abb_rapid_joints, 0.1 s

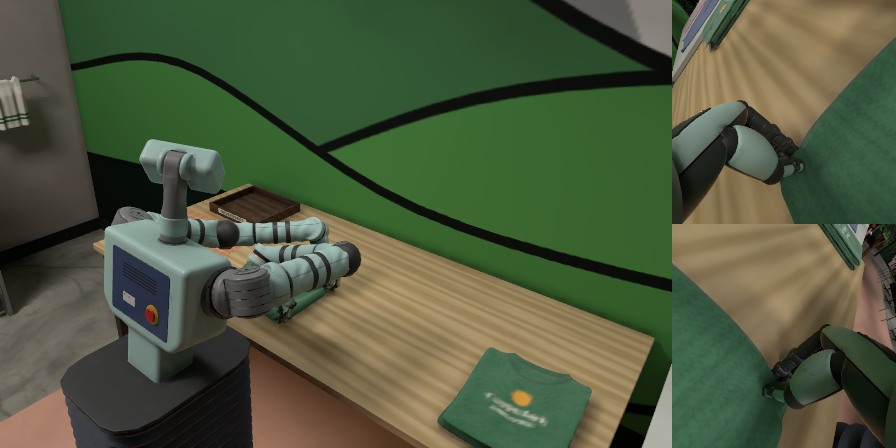R joints 93 31 -92 113 -140 127 -32, 366 -72 17, 0 14 -99, 0 -99 -14, 3, tips 13 25 105, 18 39 105, 2 40 107. L joints 79 8 -46 46 99 -86 -24, 575 -72 17, 0 14 -99, 0 99 14, 1, tips 13 -26 105, 18 -39 105, 4 -40 106. Torso joints 198. Base. Camera -592 -1008 1020, 70 55 -45, 63 -78 3
T_ROB_R: MoveAbsJ [92.5,30.7,-91.8,113.0,-140.3,126.5,-32.0], vmax, fine, tool0;
T_ROB_R: g_MoveTo 2.6;
T_ROB_R: Set_thumb [13.4,24.6,104.6];
T_ROB_R: Set_index [18.0,39.4,104.6];
T_ROB_R: Set_middle [2.4,40.3,106.5];
T_ROB_L: MoveAbsJ [78.6,8.4,-45.8,45.8,99.0,-85.8,-23.7], vmax, fine, tool0;
T_ROB_L: g_MoveTo 1.3;
T_ROB_L: Set_thumb [13.2,-25.6,104.5];
T_ROB_L: Set_index [17.9,-39.2,104.5];
T_ROB_L: Set_middle [3.6,-39.8,105.6];
Set_torso [198.5];
Set_base [0.0,0.0,0.0];

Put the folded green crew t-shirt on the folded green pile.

T_ROB_R: MoveAbsJ [92.7,30.5,-91.9,112.7,-140.1,126.6,-32.1], vmax, fine, tool0;
T_ROB_R: g_MoveTo 0.1;
T_ROB_R: Set_thumb [16.3,54.7,92.6];
T_ROB_R: Set_index [14.6,20.8,94.7];
T_ROB_R: Set_middle [4.4,28.4,99.4];
T_ROB_L: MoveAbsJ [78.5,8.5,-45.7,45.7,99.1,-85.9,-23.9], vmax, fine, tool0;
T_ROB_L: g_MoveTo 0.5;
T_ROB_L: Set_thumb [16.2,-55.6,92.5];
T_ROB_L: Set_index [14.7,-21.4,94.5];
T_ROB_L: Set_middle [4.2,-29.0,99.6];
Set_base [0.0,-0.2,0.0];
